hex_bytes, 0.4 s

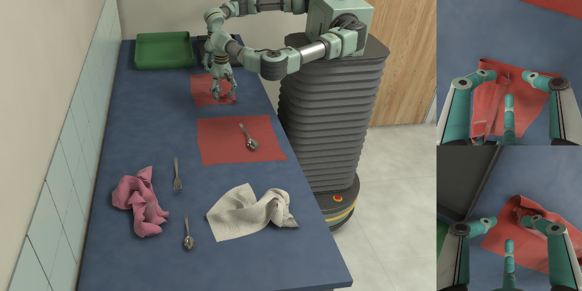R -20 830 1717, 0 100 -1, 20 -1 -98, 50, tips 0 -33 147, 28 16 146, -29 17 147. L 12 834 1469, 0 100 0, -61 0 -79, 51, tips 0 33 147, 29 -17 146, -29 -17 146. Base. Camera 874, 0 61 80, 100 0 0

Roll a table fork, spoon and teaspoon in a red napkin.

7587F174F7FA80B61FA5B8008008008008008008008008007AF842729800800800A4A800800800800800800800800800800800800
